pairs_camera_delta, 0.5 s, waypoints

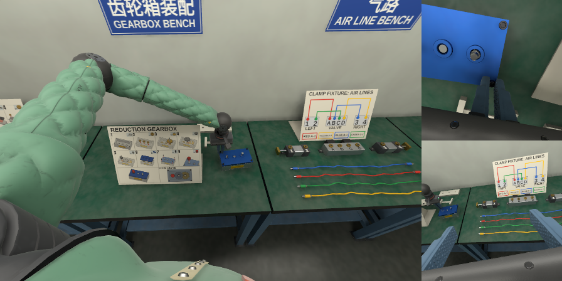R 657 73 238, -17 -29 94, 98 -15 13, 110. L 52 57 915, 0 68 74, -100 7 -6, 9. Base. Head 16 47. Camera 1599, 0 -68 -73

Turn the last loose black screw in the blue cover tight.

R: position x=+0 y=+0 z=+0 rotation rx=+0.0 ry=+0.0 rz=+0.0 | L: position x=+0 y=+0 z=+0 rotation rx=-0.1 ry=+26.1 rz=+28.5 grip=-9 | base forward=+0 left=+0 turn_left=+0.0 | head pan=-0.1 tilt=+0.0
